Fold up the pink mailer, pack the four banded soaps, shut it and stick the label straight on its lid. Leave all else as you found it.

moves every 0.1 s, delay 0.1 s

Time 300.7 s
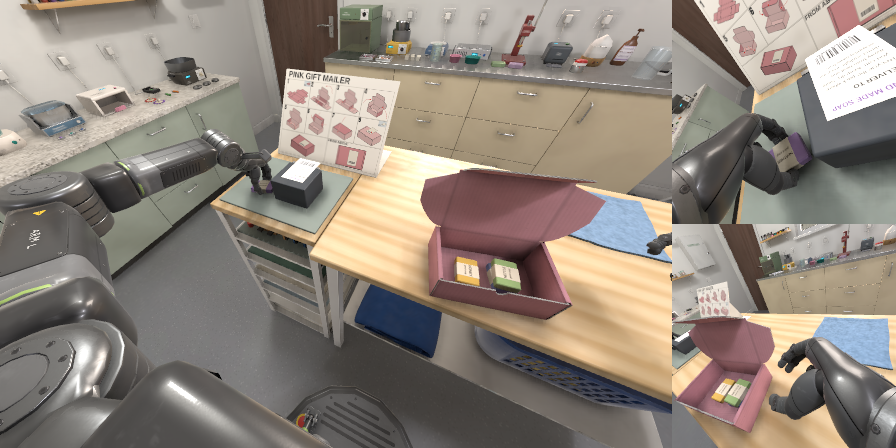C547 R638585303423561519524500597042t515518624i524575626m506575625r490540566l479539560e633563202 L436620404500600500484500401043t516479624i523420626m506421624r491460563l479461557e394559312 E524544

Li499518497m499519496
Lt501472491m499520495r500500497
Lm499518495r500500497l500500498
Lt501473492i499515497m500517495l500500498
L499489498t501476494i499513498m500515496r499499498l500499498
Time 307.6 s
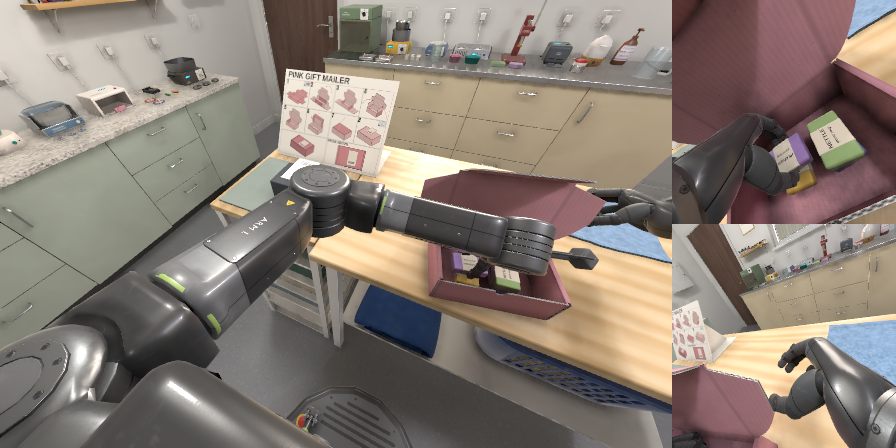C547 R630594339422553534540500592041t515519624i524575626m506575625r490540566l479539560e628571228 L575617323500600500475500403043t516482624i523424625m506425625r490457556l478458551e491564321 E524544

R478499471500493500500 Lt502480496i499507499m500511497
R476501479500493500500t501497500
R474501487500493500500e502498490
R474500494500493500500t501495501
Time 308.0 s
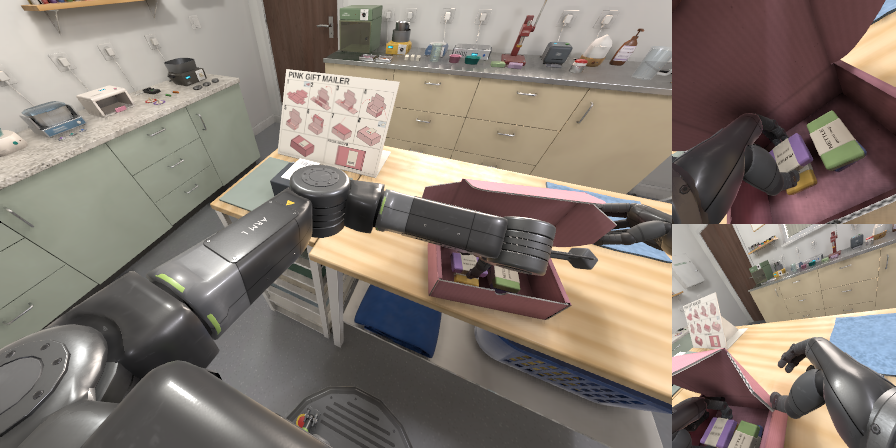C547 R624593328421553530535500594039t515521624i524575626m506575625r490540566l479539560e631571216 L574617324500600500475500403043t515482624i523424625m507425625r490457556l478458551e491565322 E524544

R474499500500493500500t500494501
R474499505500494500500t501493501
R476498509500496500500t501494501
R479498512t501497501i500499500m500499500
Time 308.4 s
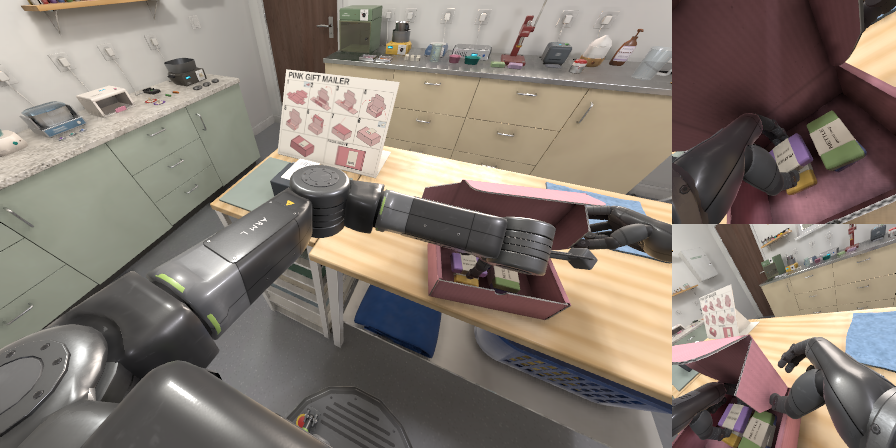C547 R613593326418553522526500597042t514518624i524575626m506575625r490540566l479539560e631571216 L574617324500600500475500403043t515482624i523424625m507425625r490457556l478458551e491565322 E524544

R484497511t501507500i500493500m500494500
R488497508t501514500i500488500m500488500
R492496505t501514499i500487500m500488500
R493497504t501507498i500497499m500499499r500500499
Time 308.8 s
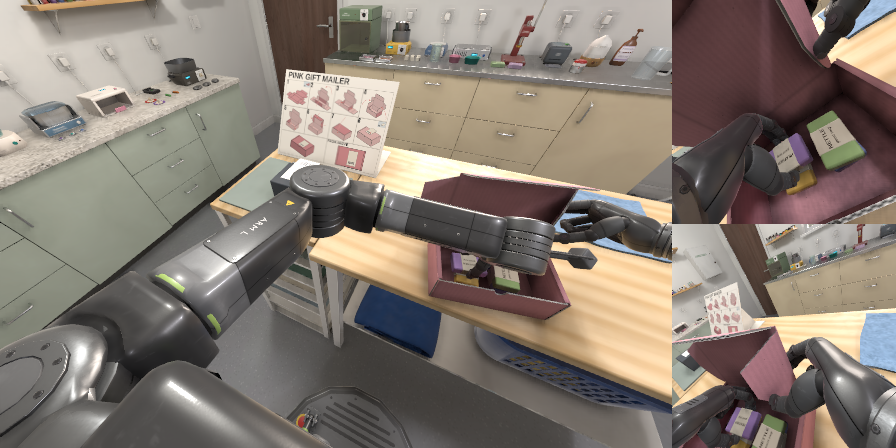C547 R608593330418553521524500597035t514520625i524571626m506570625r490540566l479539560e630572219 L574617324500600500475500403043t516482624i523424625m507425625r490457556l478458551e491565321 E524544

R493496504t502506497i499499498m500501498r500500498l500500498
R492496503t502513497i499493498m500495498r500500497
R494496503i499490498r500500497l500500497
Rt502511499i499489498m500493499r500500497
